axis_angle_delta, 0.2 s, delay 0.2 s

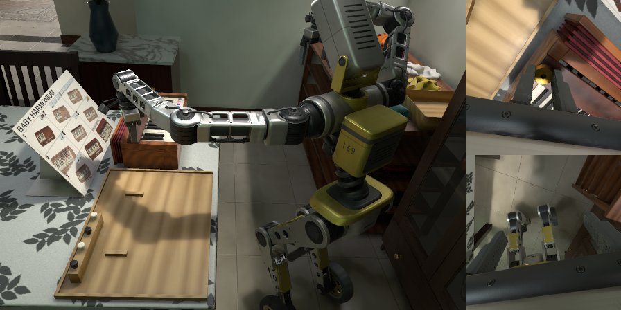R 370 -162 334, 0 0 -100, 0 -100 0, 110. L 462 560 138, 0 0 -100, 99 -15 0, 24. Base. Camera -540 835 824, 65 -46 -60, -54 -84 6

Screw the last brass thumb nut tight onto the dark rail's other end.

right position: 0.0 0.0 0.0
left position: 0.1 0.0 0.0; rotation: 0.00 0.00 -1.00 47.9; gripper: 1.9
base: 0.0 0.0 0.0
